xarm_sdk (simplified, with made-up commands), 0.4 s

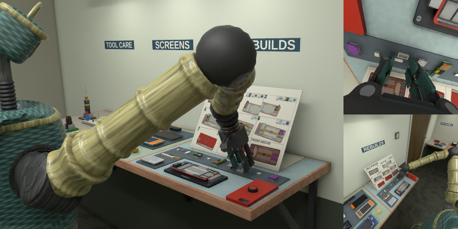R 714 -273 35, 41 1 -91, -3 100 0, 36. Camera -222 -1063 494, 61 76 -23, 77 -63 -4
arm.set_servo_cartesian([713.7, -272.7, 34.7, -179.8, 24.0, -178.3])
arm.set_gripper_position(276)

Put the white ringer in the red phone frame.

arm.set_servo_cartesian([713.7, -272.5, 31.5, -179.8, 24.0, -178.4])
